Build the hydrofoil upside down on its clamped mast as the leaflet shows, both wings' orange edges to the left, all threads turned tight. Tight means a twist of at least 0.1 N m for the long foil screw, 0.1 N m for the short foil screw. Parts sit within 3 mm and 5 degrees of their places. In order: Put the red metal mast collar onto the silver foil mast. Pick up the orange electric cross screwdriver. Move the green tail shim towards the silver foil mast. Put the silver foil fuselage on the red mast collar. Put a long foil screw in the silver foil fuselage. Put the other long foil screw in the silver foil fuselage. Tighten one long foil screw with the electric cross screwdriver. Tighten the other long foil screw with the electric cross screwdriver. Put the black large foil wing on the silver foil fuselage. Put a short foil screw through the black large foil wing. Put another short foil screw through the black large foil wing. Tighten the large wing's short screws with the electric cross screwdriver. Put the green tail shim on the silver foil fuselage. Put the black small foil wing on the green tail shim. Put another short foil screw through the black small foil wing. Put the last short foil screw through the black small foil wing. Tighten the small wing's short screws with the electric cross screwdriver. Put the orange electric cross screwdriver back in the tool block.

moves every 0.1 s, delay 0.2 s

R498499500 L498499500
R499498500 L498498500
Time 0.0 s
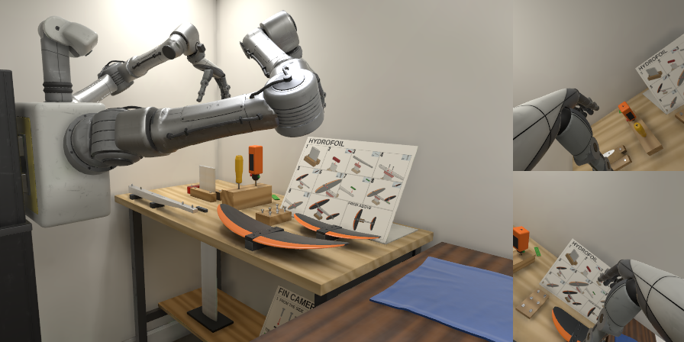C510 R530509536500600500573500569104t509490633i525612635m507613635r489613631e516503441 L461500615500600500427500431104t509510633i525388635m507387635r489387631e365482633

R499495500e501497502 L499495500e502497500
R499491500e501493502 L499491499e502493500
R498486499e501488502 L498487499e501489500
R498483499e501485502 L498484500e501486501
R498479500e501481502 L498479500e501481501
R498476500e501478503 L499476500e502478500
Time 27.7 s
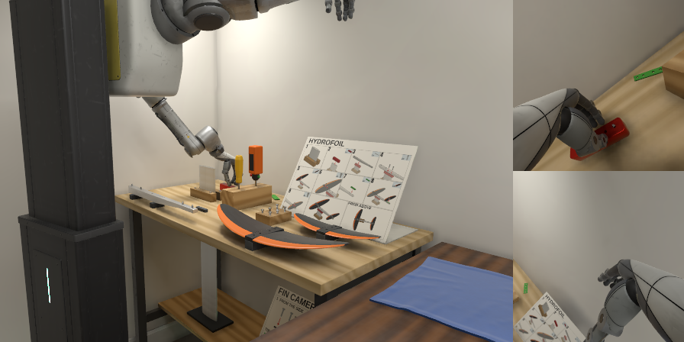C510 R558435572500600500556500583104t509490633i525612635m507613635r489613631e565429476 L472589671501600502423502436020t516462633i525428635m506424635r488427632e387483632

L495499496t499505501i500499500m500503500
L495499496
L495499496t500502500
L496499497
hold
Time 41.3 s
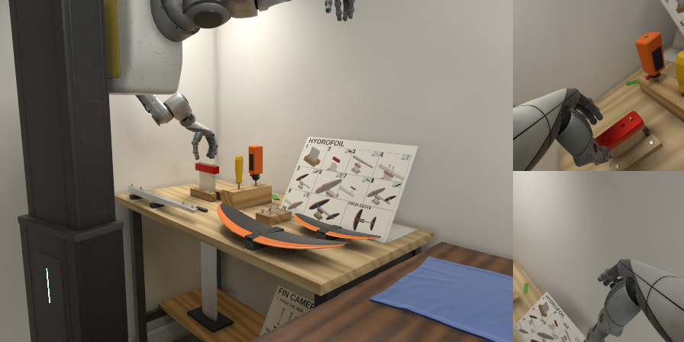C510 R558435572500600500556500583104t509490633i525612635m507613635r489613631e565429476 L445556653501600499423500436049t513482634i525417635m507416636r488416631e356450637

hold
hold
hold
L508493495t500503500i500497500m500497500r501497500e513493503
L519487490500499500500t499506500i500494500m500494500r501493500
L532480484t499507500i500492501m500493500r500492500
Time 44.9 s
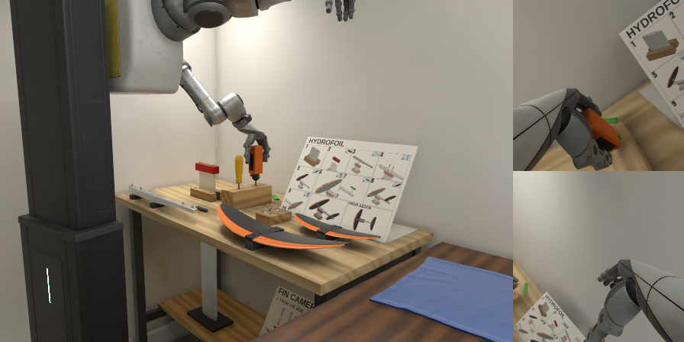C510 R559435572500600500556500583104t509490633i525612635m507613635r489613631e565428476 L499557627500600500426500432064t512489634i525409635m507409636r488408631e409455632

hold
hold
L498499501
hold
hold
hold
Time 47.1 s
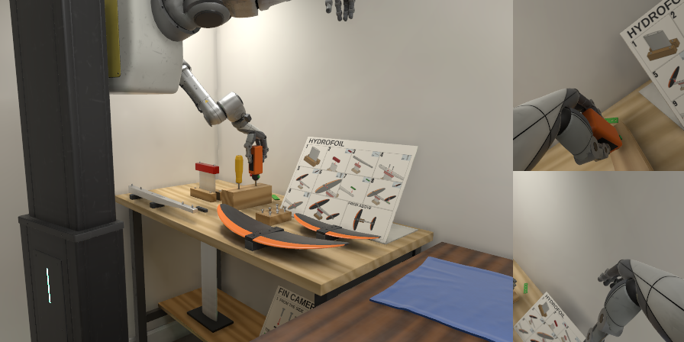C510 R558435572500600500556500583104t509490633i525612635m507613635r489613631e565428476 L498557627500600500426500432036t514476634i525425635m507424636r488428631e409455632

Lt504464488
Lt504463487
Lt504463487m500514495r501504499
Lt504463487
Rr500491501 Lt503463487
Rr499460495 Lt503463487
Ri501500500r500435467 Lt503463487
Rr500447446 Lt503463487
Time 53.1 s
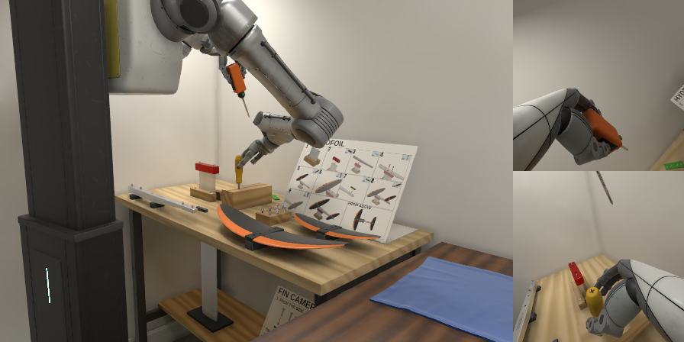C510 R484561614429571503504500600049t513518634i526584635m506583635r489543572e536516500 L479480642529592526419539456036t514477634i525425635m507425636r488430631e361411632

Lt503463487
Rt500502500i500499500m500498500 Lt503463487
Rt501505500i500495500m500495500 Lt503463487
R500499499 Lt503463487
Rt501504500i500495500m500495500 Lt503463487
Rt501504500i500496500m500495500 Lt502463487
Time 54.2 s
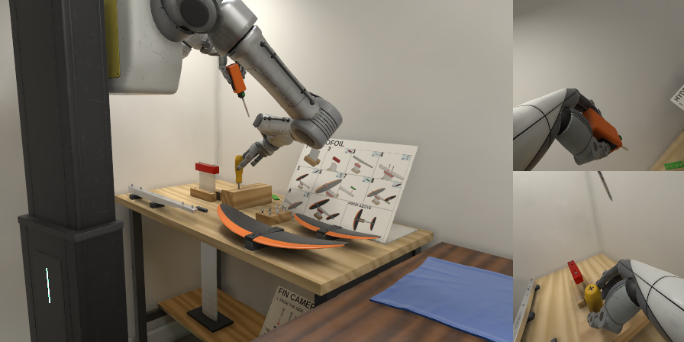C510 R484561614429571503504500600029t515527634i526573635m506571635r489543572e535516500 L479480642529592526419539456036t514477634i525425635m507425636r488430631e361411632

Rt500499500i500495500m500495500 Lt502463487
Rt500503499i500499499m500499499 Lt502463487
Rt501508498i499499499m500498498r500500498 Lt502463487
Rt501513497i499498499m500498498r500500497 Lt502463487
Rt501511498m500496499r500500497 Lt502463487
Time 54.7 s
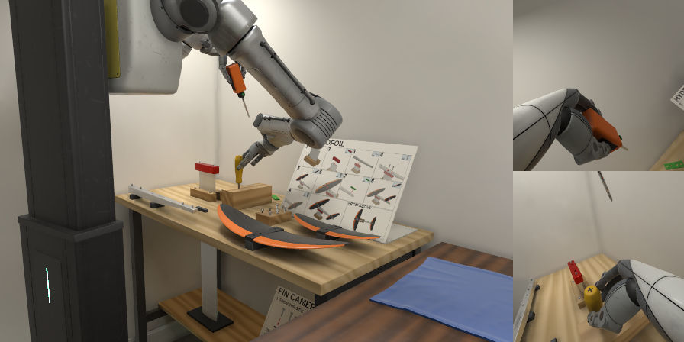C510 R484561614429571503504500600026t515528634i526571635m506568635r489543571e535516500 L479480642529592526419539456036t514477634i525425635m507425636r488430631e361411632

Rt500509498i500496499m500495498r500500497 Lt502463487
Rt500508498i500495499r500500497 Lt502463487
Rt500508498r500500497 Lt502463487
Rt500508498r500501497 Lt502463487
R499497498t500509498r500501497 Lt502463487
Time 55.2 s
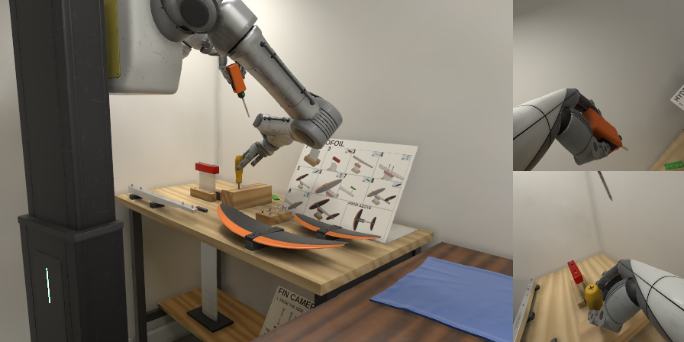C510 R484561614429571503504500600024t515530634i526571635m507569635r489544566e535516500 L479480642529592526419539456036t514477634i525425635m507425636r488430631e361411632

R499488498t500509498i499496499r500501497 Lt502463487
R500477499t500509498r500501497 Lt502463487
R500468499t500509498 Lt502463487
R500465499t500509498r500501498 Lt502463487
R500464499t500509498r500501499 Lt502463487
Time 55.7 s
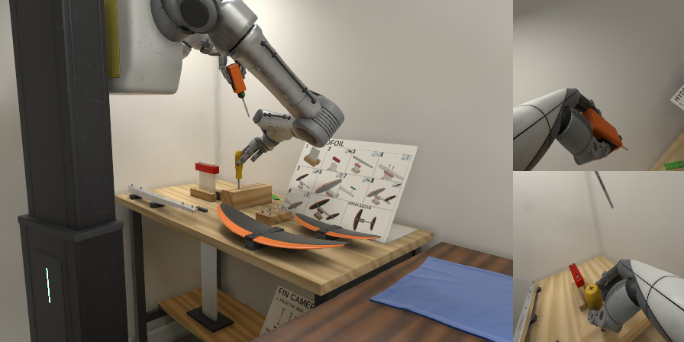C510 R484553614430571503504500600024t515529634i526571635m507569635r489545561e537514500 L479480642529592526419539456036t514477634i525425635m507425636r488430631e361411632

R498466496500499499500t500509498 Lt502463487
R493475488499498494500t500509498 Lt502463487
R487485478499498488500t500509498 Lt502463487
R483493471500497483500t500509498 Lt502463487
R481496468500497482500t500509498 Lt502463487
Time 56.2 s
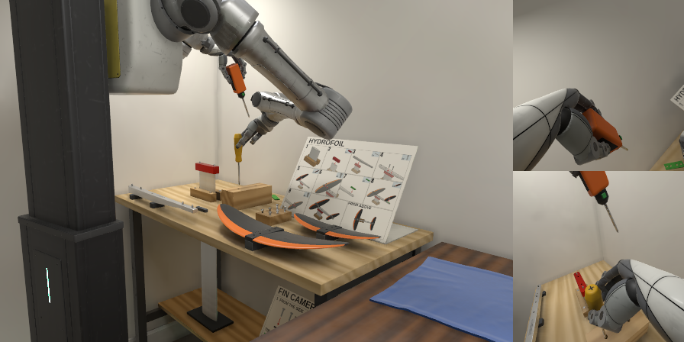C510 R482540610436577501503500600024t515529634i526571635m507569635r489546560e542510499 L479480642529592526419539456036t514477634i525425635m507425636r488430631e361411632

R481497467500496481500t500509498 Lt502463487
R481499467500496481500t500509498e501499499 Lt502463487
R482501469500496481500t500509498 Lt502463487
R483505472500496481500t500509498 Lt502463487
R486513478500496481500t500509498 Lt502463487
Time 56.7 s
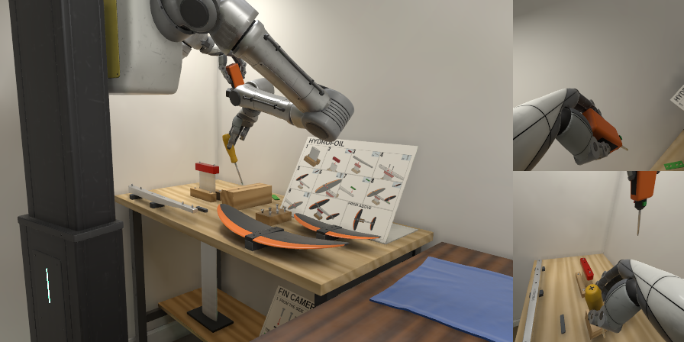C510 R475539595461592500498499600024t515529634i526571635m507569635r489546560e542511496 L479480642530592526419539456036t514477634i525425635m507425636r488430631e361411632

R489520485501496481500t500509498 Lt502463487
R492527492501497481500t500509498 Lt502463487
R494532496502497481500t500509498 Lt502463487
R496535498502497481500t500509498m500496499 Lt502463487
R496536498502497481500t500509498 Lt502463487
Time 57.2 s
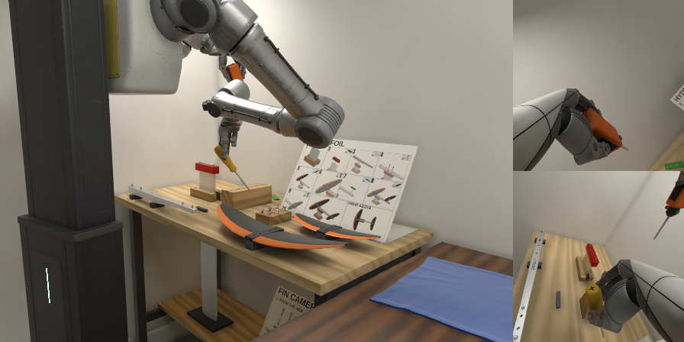C510 R471551587497600501492498600024t515529634i526571635m507569635r489546560e535517499 L479480642529592526419539456036t514477634i525425635m507425636r488430631e361411632

R496536498502497481500t500509498e484511509 Lt502463487
R496536497502496480500t500508498m500495498e484510509 Lt502463487
R497536498503497480500t500508498e483511508 Lt502463487
R496537498503497481500t500508498e481512508 Lt501463487
R496537498502497482500t500509498e480512508 Lt501463487
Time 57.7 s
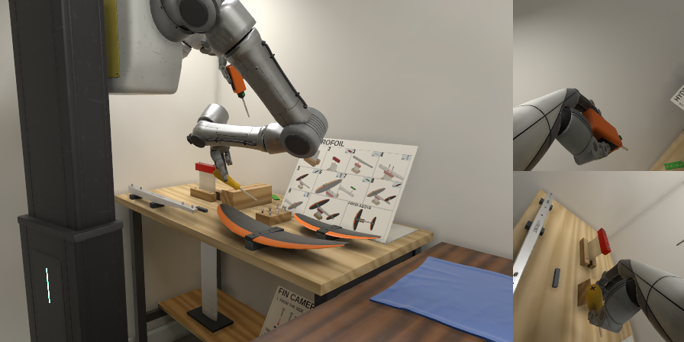C510 R471570587531595506486498599024t515529634i526571635m507569635r489546560e526523502 L479480642529592526419539456036t514477634i525425635m507425636r488430631e361411632

R497536498502497482500t500509498e479511508 Lt501463487
R498534498502497483500t500509498e480510508 Lt501463487
R498530498502497484500t500508498e481509507 Lt501463487
R498524498502498488500t500508498e484507506 Lt501463487
R498517498502498491500t500508498 Lt501463487
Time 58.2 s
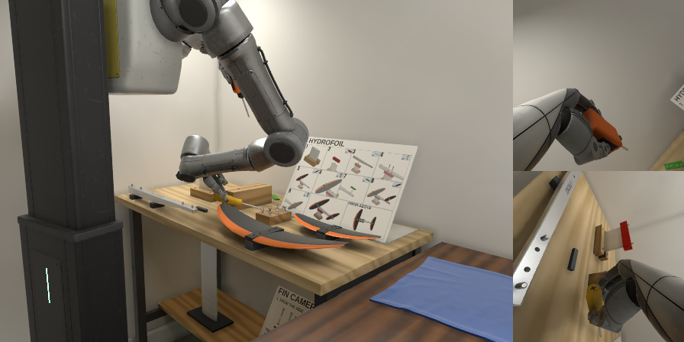C510 R471586587556582511481500598024t515529634i526571635m507569635r489546560e518528505 L479480642529592526419539456036t514477634i525425635m507425636r488430631e361411632

R499508498t500508498 Lt501463487
Rt500508498 Lt501463487
Rt500508498 Lt501463487
Rt500508498 Lt501463487
Rt500508498 Lt501463487
Rt500508498 Lt501463487
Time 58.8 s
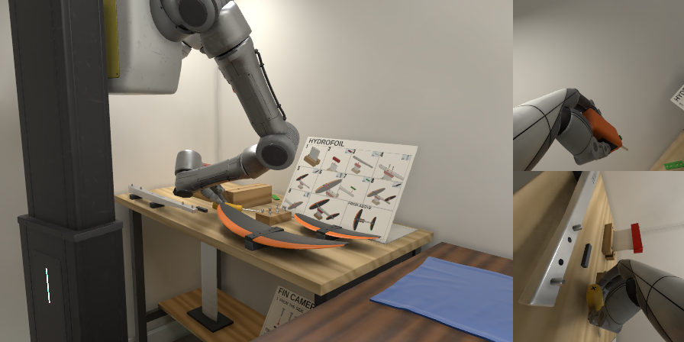C510 R470592587564576514479500598024t515529634i526571635m507569635r489546560e512530507 L479480642530592526419539456036t514477634i525425635m507425635r488430631e361411632

R500501499t500508498 Lt501463487
R500503499t500508498 Lt501463487
R500505498t500508498 Lt501463487
R500505498t500508498 Lt501463487
R500505499t500508498 Lt501463487
R500505499t500508498 Lt501463487
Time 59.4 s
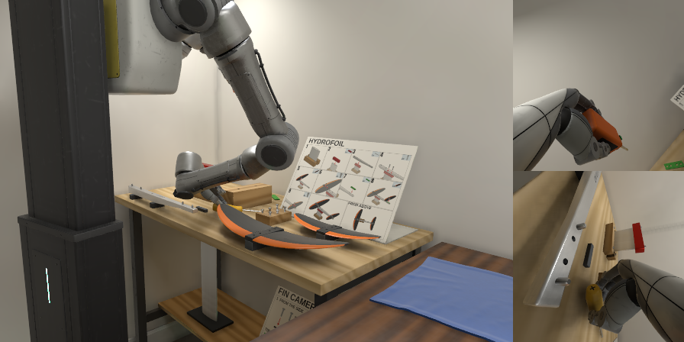C510 R470594587564576514479500598024t515529634i526571635m507569635r489546560e512531506 L479480642530592526419539456036t514477634i525425635m507425635r488430631e361411632

R501505499t500509498 Lt501463487
R501505498t500509498 Lt501463487
R500499498t500509499 Lt501463488
Rt500509499 Lt501463488
R501499499t500509498 Lt501463487
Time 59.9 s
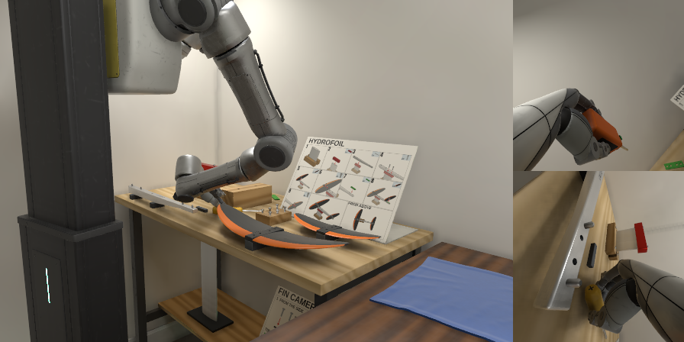C510 R470595587564575514479500598024t515529634i525571635m507568635r489546560e511531506 L479480642530592526419539456036t514477634i525426635m507425635r488430631e361411632

Rt500509498 Lt501463487
Rt500509498 Lt501463487
Rt500509498i500497499 Lt501463487
Rt500506498i500498499m500497499 Lt501463487
Rt500502500i500499500m500499500 Lt501463487
Rt500499500i499500500m500501500 Lt501463488
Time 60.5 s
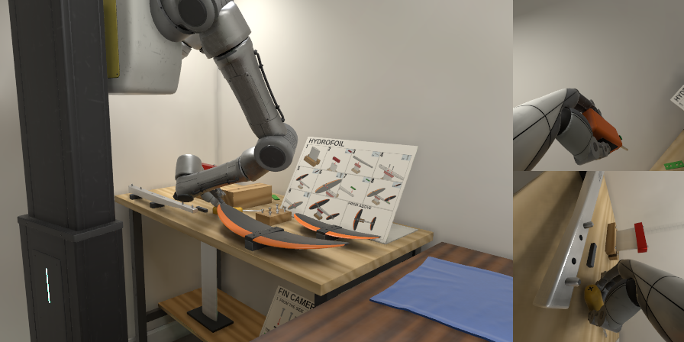C510 R470595587564575514479500598024t515529634i526571635m507568635r489546560e511531506 L479480642530592526419539456036t514477634i525426635m507425635r488430631e361411632

Ri500501500 Lt501463488
Rm500501500 Lt501463487
Rt500499500i500502500m500501500 Lt501463487
Rt499497500i500504500m500504500 Lt501463488
Rt499493500i500509500m500509500r500499504 Lt501463488
Rt499491500i500511500m500512500r500499506 Lt501463488
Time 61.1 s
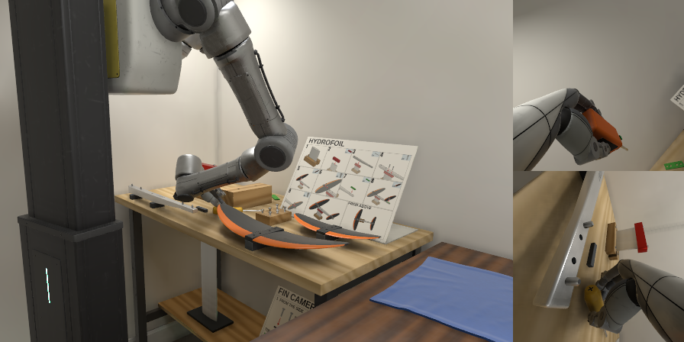C510 R470595587564576514479500598030t515526634i525573635m507571635r489546560e511531506 L479480642530592526419539456036t514477634i525426635m507425635r488430631e361411632

Ri500510501r500499506 Lt501463487
Rm500505500r500499506 Lt501463487
Rt500499500r500499505 Lt501463488
R501497499 Lt500463488
R501489499r500499502 Lt500463488
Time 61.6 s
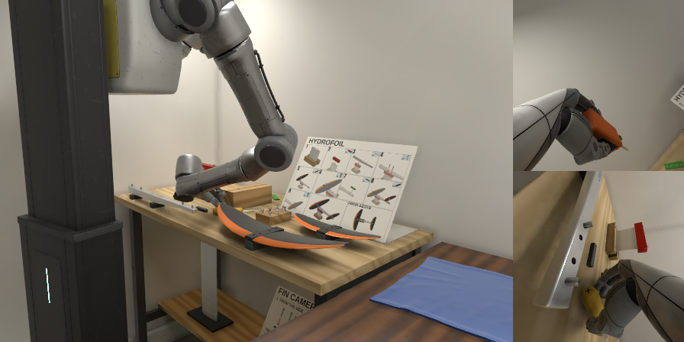C510 R470595587564576514479500598050t513518634i525585636m507583635r489544569e511531506 L479480642530592526419539456036t514477634i525426635m507425635r488430631e361411632

R504479500i500499500 Lt500463488
R510472501i500498500 Lt500463488
R516472502e518488503 Lt500463487i498519494
R517477502 Lt500463487
R514484502 Lt500463487
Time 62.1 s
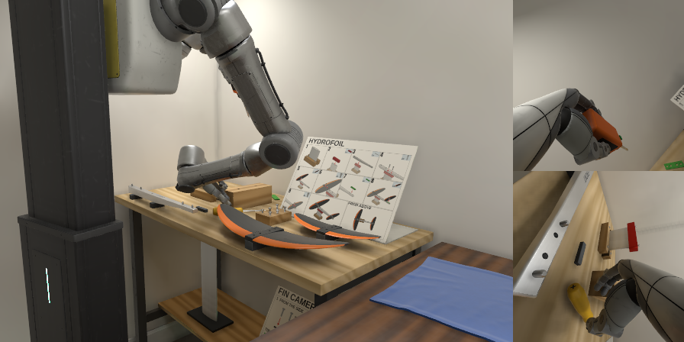C510 R474586588564576514479500598050t513517634i525584636m507584635r489543572e517528506 L479480642530592526419539456036t514477634i525426635m507425635r488430631e361411632

R508492501 Lt500463488
Lt500463488
Lt500463488
Lt500463487
Rm499502501 Lt500463487
Lt500463488m499515494
L501497497t500463488
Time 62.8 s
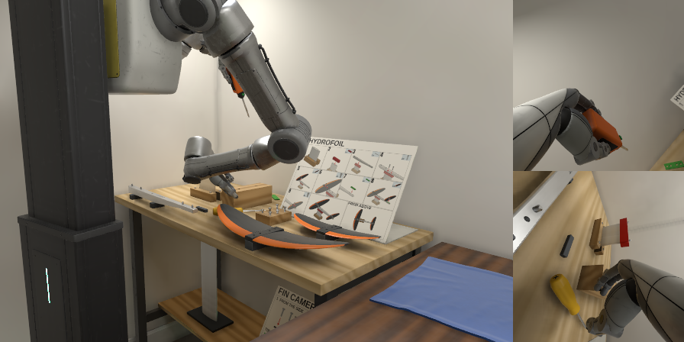C510 R477582589564576514479500598050t513517634i525584636m506583635r489543572e520526506 L479480642530592526419539456036t514477634i525426635m507425635r488431631e361411632

R501499499m500502501 L505491492t500463488
L511484486t500463487
Rm500503501 L517476479t500463487
L521470474t500463488
L522469473t500463488e524475490
L520472475t500463488e523476489
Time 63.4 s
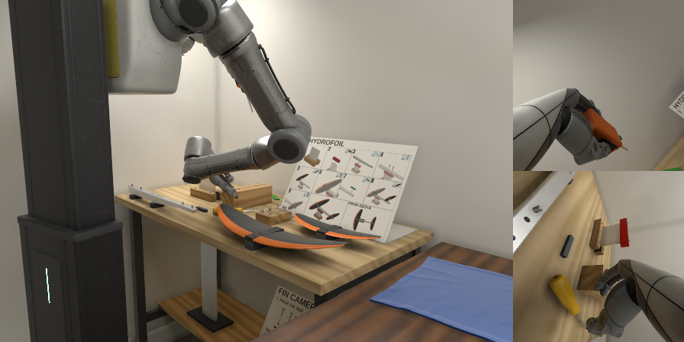C510 R478581589564576514479500598050t513517634i525584636m507583635r489543572e520526506 L485472636530592526419539456036t514477634i524426635m506425635r488431631e367405630

L516478481t500463487e519481490
Rm500503500 L511484486t500463487
Rm501502500 L505490493t500463488
Lt500463488
Lt500463488
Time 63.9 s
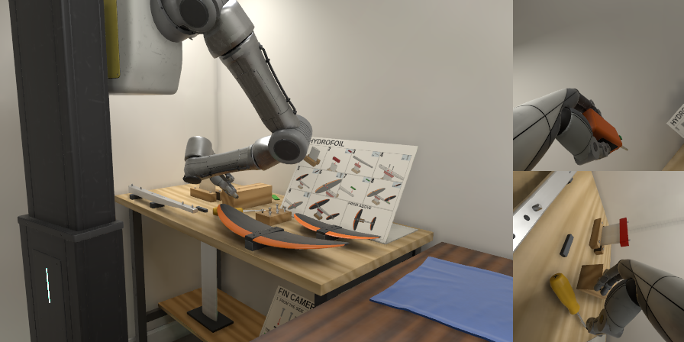C510 R478581589564576514479500598051t513517634i525584636m506585635r489543572e520526506 L493463627529592526419538456036t514477634i524426635m506425635r488431631e375396626

Lt500463488
Rm501501500 Lt499463488 B500500501
Lt499463488 B500500509
Lt499463487 B500500524
Lt499463487 B499499540
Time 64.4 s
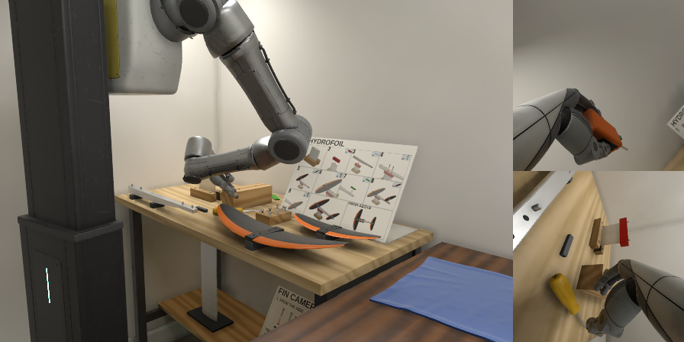C510 R477581589564575515478500598050t513517634i525584636m506583635r489543572e520526507 L492462628529592527419538456036t514477634i524426635m506425635r488431631e374396626

R498499500 Lt499463488 B499499554
Rm499499500 Lt499463488 B499499565
Lt499463488 B500499572
Lt499463487 B499499575
Lt499463487 B499499573
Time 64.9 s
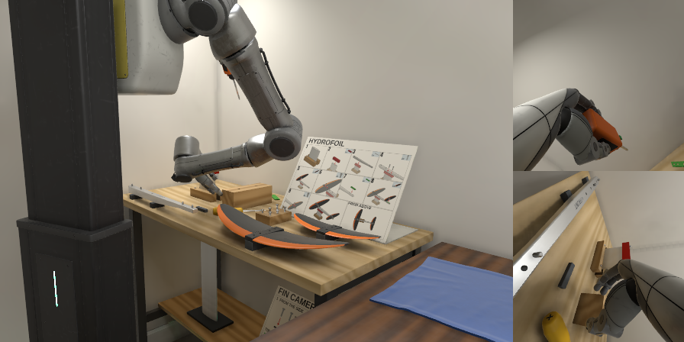C510 R457582600560576527460500591050t513517634i525584636m507584635r489543572e515526528 L463462641524592532429539441036t514477634i524426635m506425635r488431631e349396616

Lt499463488 B499499568
Lt499463488 B500499559
Lt499463488 B500500547
Lt499463487 B500500532
Lt499463487r501503499 B500500515
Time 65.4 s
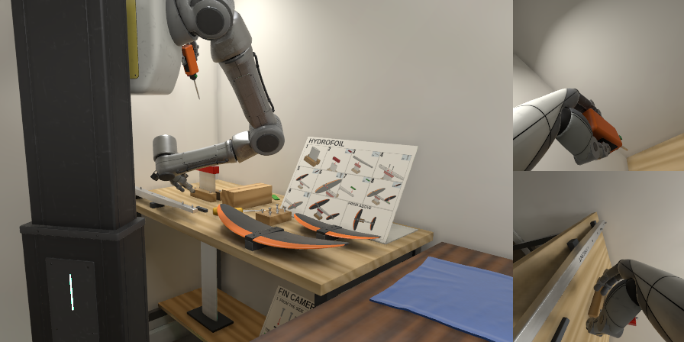C510 R431581607553575539440500580050t513517634i525584636m507584635r489543572e504526550 L428462649516592536444539427036t514477634i524426635m506425635r488431631e323397599

Lt499463488
R502499498500500500500 Lt499463488
Lt499463488
R500499499 Lt499463487
Lt499463487
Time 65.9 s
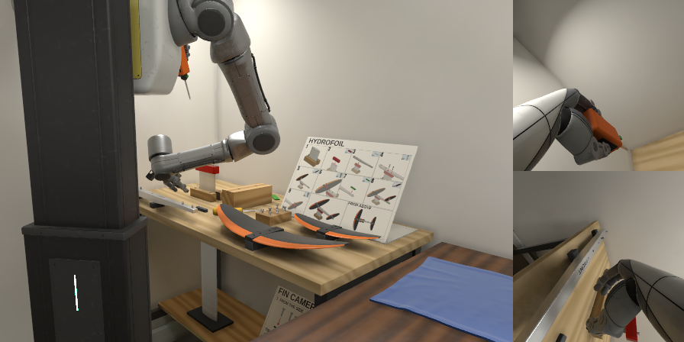C510 R429582608552576540438500579050t513517634i525584636m507584635r489543572e503526552 L425462649515592537446539425036t514477634i524426635m506425635r489431631e320396596

L499498498t499463487
Lt499463488
Lt498463488
Lt498463487
Lt498463487
Ri500501500m500499500 Lt498463487
Rt499495501i499507501m500491497 Lt498463487
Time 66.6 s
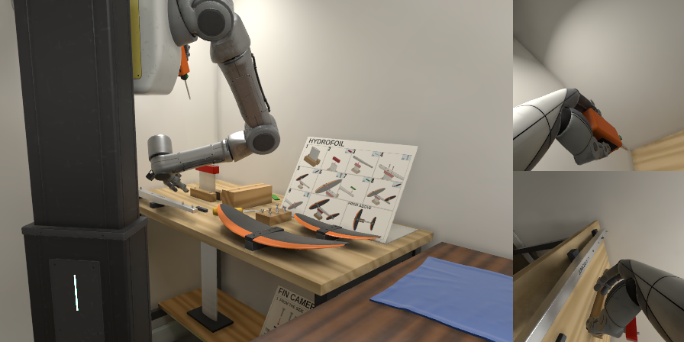C510 R429582608552575540438500579050t513517634i525584636m507584635r489543572e503526552 L425462649515592537446539425036t514477634i524426635m506425635r489431631e320396596

Rt497485501i495518501m499475481 Lt498463487
Rt496478500i494520500m499467461 Lt498463487
Rt497479498i494518498m500475456 Lt498463487
Ri495511497m501490468 Lt498463488
Ri497505498 Lt498463488
Rm501500494 Lt498463487
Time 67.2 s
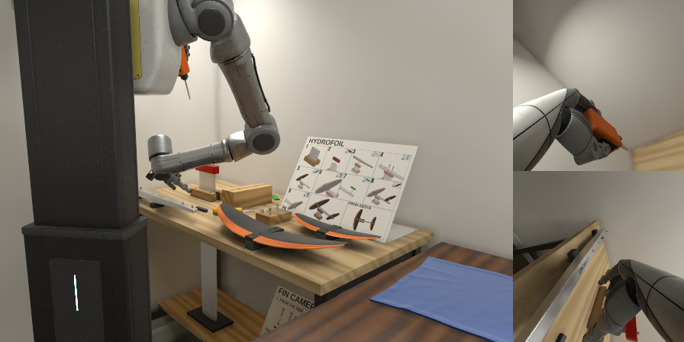C510 R429582608552575540438500579069t509493634i518610635m506547590r489543572e503526552 L425462649515592537446539425036t514477634i524426635m506425635r489431631e320396596

Lt498463487
R503495499500503501500t501504500i500498500m500500499 Lt498463487
R509486499499508503500t501508500i500495500 Lt498463487
R516475500498515505500t502510501i500493500 Lt498463487
R522464501497521507500t502509500i500495498 Lt498463487
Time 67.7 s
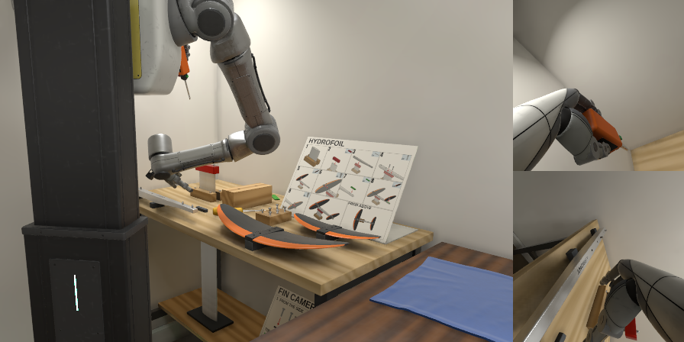C510 R430579608552577537442500582064t510495634i516603637m507547580r489543572e503526552 L425462649515592536446539425036t514477634i524426635m506425635r489431631e320396596

R528458501497526508500t502510500i500496498e502502496 Lt498463487
R533458502497529508500t502510496i500496499e501502496 Lt498463487
R539466504498531509500t503510493i500493497e502502494 Lt498463487
R546479508499531509500t503510490i500490493e507503490 Lt498463487
R552490513500531509500t502509492i500490490e510503488 Lt498463487
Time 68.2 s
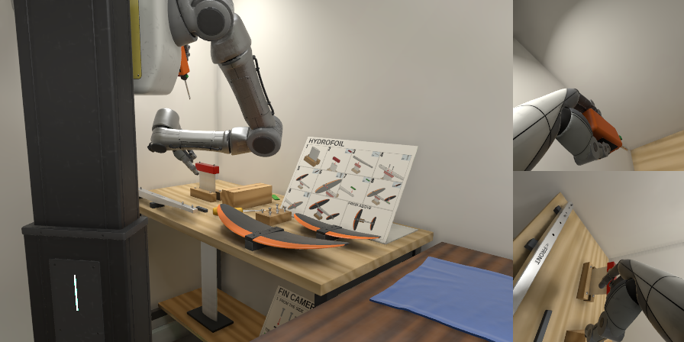C510 R445561608550586510483499599042t513512630i516594635m507547580r489543572e506528548 L425462649515592537446539425036t514477634i524426635m506425635r489431631e320396596

R555495518501531509500t502509496i500491492e510501489 Lt498463487
R555498522503531509500t501508499i500491496e508500492 Lt498463487
R553501524505531509500i501491499e505500495 Lt498463487m500515493
R552505525506531508500i500497499 Lt498463487
R551509525507530507500t500502500i500497500 Lt498463488m500515494
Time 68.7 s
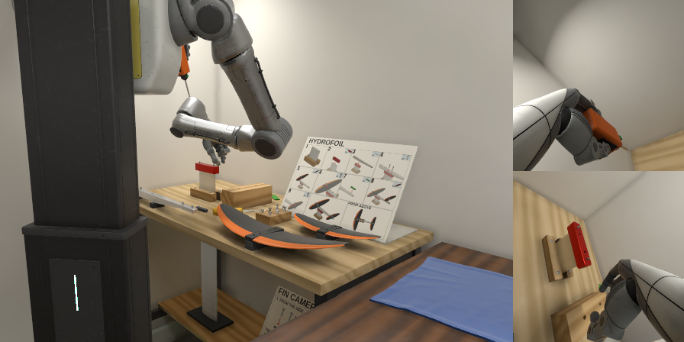C510 R471560617532594488537499593021t515525623i517577624m507547580r489543572e510529542 L425462649515592537446539425036t514477634i524426635m507425635r489431631e320397596

R550515524508530506500t498493501i500497499 Lt498463487
R549519523509530506500t499500499i501493499m500500497r500501497 Lt498463487
R548521522510530505500t500502499i500499500m500501500r500501500e494500505 Lt498463487
R548522522510530505500t501508498i500498499m500500499r500500499e494498509 Lt498463487
R547522522510530505500t501503500i500502501m500500502r500499501e492497513 Lt498463487
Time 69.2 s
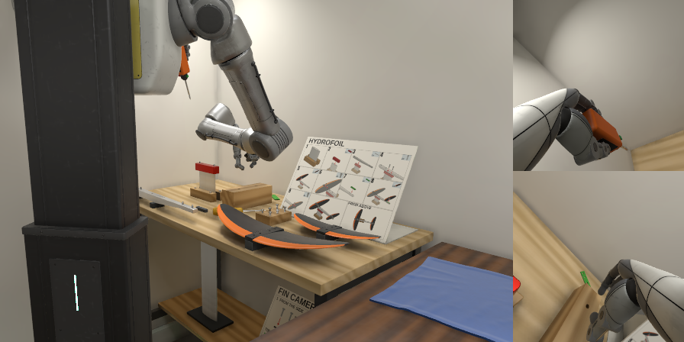C510 R495568630513598488579497561018t515525622i518571623m507547578r489544570e509530542 L425462649515592537446539425036t514477634i525426635m508425635r489431631e320396596

R543521521510528504500e490496516 Lt498463487
R536518517509524503500r500500501 Lt498463487
R527512513507518502500i500501500 Lt498463487
R517508507505511501500 Lt498463487
R508502503503505500500 Lt498463487
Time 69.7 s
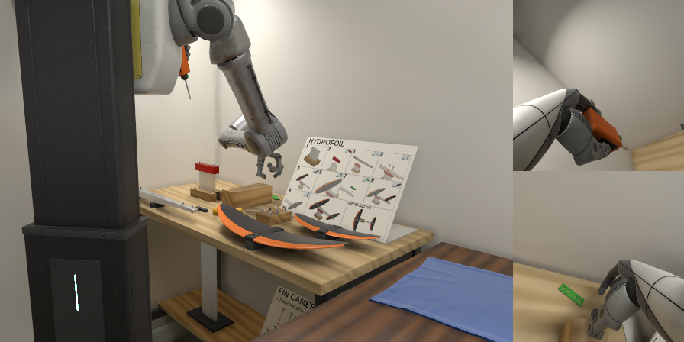C510 R515578641502600498598498520016t516528622i518574624m507547580r489543571e505528548 L425462649515592537446539425036t514477634i525426635m508425635r489431631e320396596

Lt498463487
Lt498463487
Lt498463487
R500499499500500500500 Lt498463487
Lt498463487
Re506495505 Lt498463487
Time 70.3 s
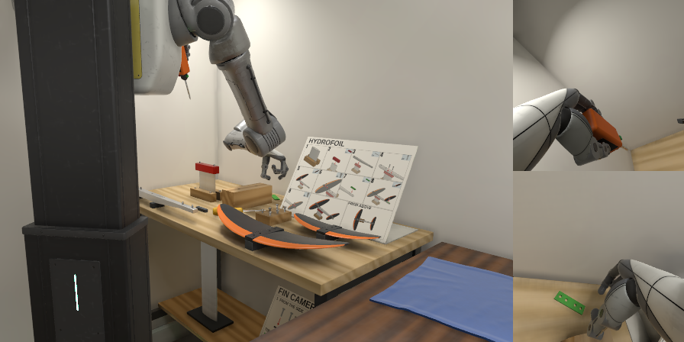C510 R517579642502600501599498516016t516528622i518574624m507547580r489543571e504527549 L425462649515592537446539425036t514477634i525426635m508425635r489431631e320396596

Re519486507 Lt498463487
Re529478511 Lt498463487
R500499499e532473513 Lt498463487
Re531470515 Lt498463487
Re528468517 Lt498463487
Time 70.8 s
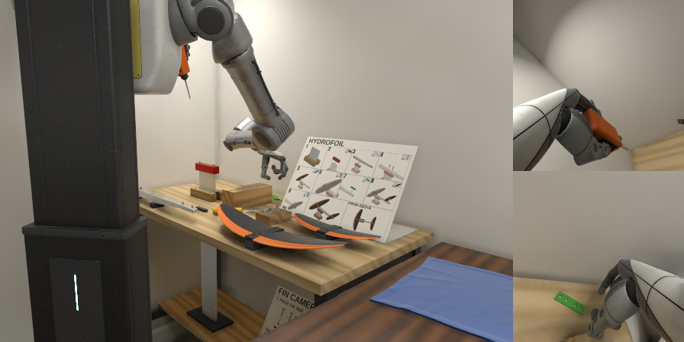C510 R517579642502600501599498516016t516528622i518574624m507547580r489543571e514520552 L425462649515592537446539425036t514477634i525426635m508425635r489431631e320396596

Re525465518 Lt498463487
Re521464520 Lt498463487
Re517462522 Lt498463487
Re513461523 Lt498463487
Re509460524 Lt498463487
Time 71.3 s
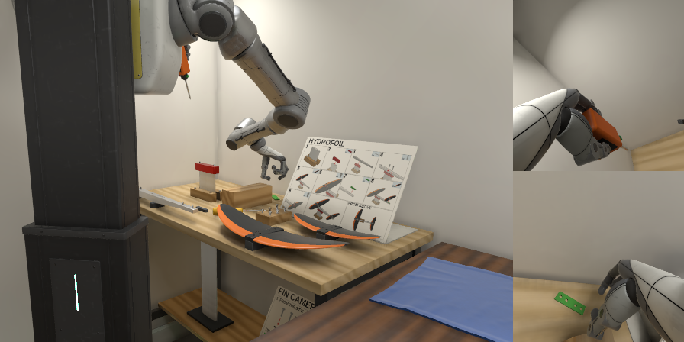C510 R517580642502600501599497516016t516528622i518574624m507547580r489543571e525507558 L425462649515592537446539425036t514477634i525426635m508425635r489431631e320396596

Re505461524 Lt498463487
Re501469520 Lt498463487
Lt498463487
R500498498 Lt498463487
Lt498463487
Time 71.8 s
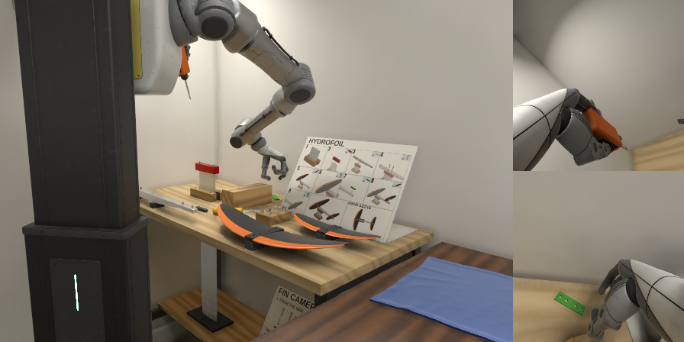C510 R517579642502600501599498516016t516528622i518574624m507547580r489543571e530487569 L425462649515592537446539425036t514477634i525426635m508425635r489431631e320396596

Lt498463487
R499499500 Lt498463487
R499506507500499500500 Lt498463487
R500516515500498500500 Lt498463487
R500527521500497500500 Lt498463487
